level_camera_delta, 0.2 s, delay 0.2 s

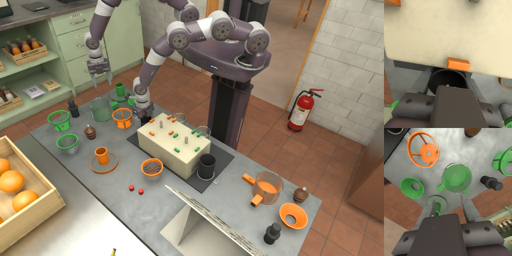R -428 709 1073, 1 100 1, -93 1 -38, 62. L -198 828 903, -1 100 0, -63 0 -78, 71. Base. Camera 903, 3 68 73, 100 -4 0

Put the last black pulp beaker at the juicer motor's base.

R500500500500500500500 L500500500500500500514 B500500500
